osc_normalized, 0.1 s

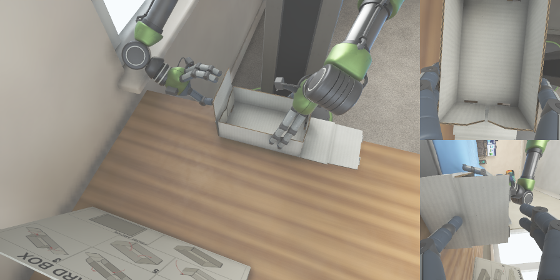R 392 -134 112, 3 100 3, 0 -3 100, 86, tips 0 -51 146, 12 52 147, -12 52 146. L 393 53 56, 3 -37 -93, -100 -1 -3, 126, tips 0 79 143, 12 -73 146, -12 -77 145. Base. Camera 871 96 704, -47 -27 -84, -36 93 -10

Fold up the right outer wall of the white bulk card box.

[0.000, 0.000, 0.000, 0.000, 0.000, 0.000, -0.38, 0.000, 0.000, 0.000, 0.000, 0.000, 0.000, 0.000, 0.000, 0.000, 0.000, 0.000, 0.000, 0.000, 0.000, 0.000, -0.94, 0.000, 0.000, 0.000, 0.000, 0.000, 0.000, 0.000, 0.000, 0.000, 0.000, 0.000, 0.000]
